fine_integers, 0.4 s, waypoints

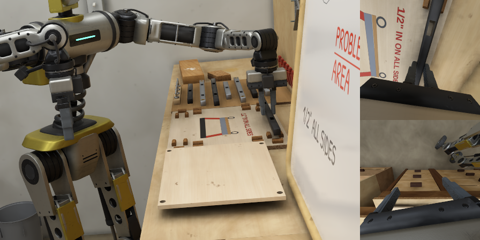R 359 -301 157, -1 0 -100, -77 64 1, 110. L 533 294 49, 0 0 -100, 80 60 0, 19. Base. Camera 1305 -1032 492, -62 73 -28, 78 62 -10
35899,-30099,15746,13278,-28432,-71,11000,53275,29431,4861,14052,28072,34,1868,0,0,0

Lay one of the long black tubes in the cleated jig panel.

35880,-30108,15752,13281,-28434,-70,11000,53197,29448,3860,13994,28108,34,22,0,-1,-4
